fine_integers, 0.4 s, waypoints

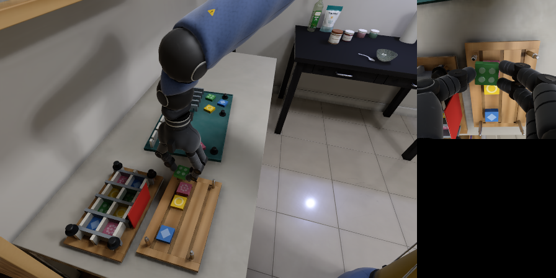R 310 -936 101, 0 -1 -100, -28 96 -1, 34, tips 0 -28 176, 15 28 178, -15 28 178. Base. Camera 598 -643 623, -58 -41 -70, -60 80 3
31015,-93563,10054,4449,-31040,105,3369,0,-2801,17614,1517,2807,17787,-1517,2829,17760,0,0,0

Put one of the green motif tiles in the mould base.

40961,-88388,9907,5672,-30848,104,1907,0,-1810,17314,1517,2009,17580,-1517,2194,17630,-2,-11,0
